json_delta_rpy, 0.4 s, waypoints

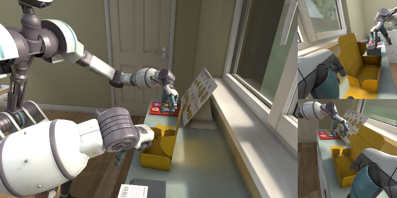R 675 -194 922, -27 23 -93, 53 85 6, 84, tips 22 -14 152, 21 126 154, 8 54 93. L 725 172 907, -9 -50 -86, -66 68 -33, 37, tips 22 -19 142, 23 -98 143, 8 -55 93. Base. Camera 858 -682 1346, -24 89 -39, 96 27 1

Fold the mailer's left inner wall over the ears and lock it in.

{"right": {"position": {"x": 13.9, "y": 39.0, "z": -11.8}, "rotation": {"roll": -10.0, "pitch": -5.5, "yaw": 15.1}, "grip": 0.70, "thumb": {"thumb_x": -0.2, "thumb_y": 0.7, "thumb_z": 0.1}, "index": {"index_x": 0.0, "index_y": 3.4, "index_z": -1.3}, "middle": {"middle_x": 0.0, "middle_y": 0.0, "middle_z": -0.1}}, "left": {"position": {"x": -0.7, "y": 10.8, "z": -19.3}, "rotation": {"roll": 7.7, "pitch": -6.7, "yaw": -14.1}, "thumb": {"thumb_x": 0.3, "thumb_y": 0.3, "thumb_z": 0.0}, "index": {"index_x": -0.4, "index_y": -0.4, "index_z": 0.9}, "middle": {"middle_x": -0.1, "middle_y": 0.2, "middle_z": 0.6}}, "base": {"forward": -0.1, "left": -0.1, "turn_left": 0.0}}
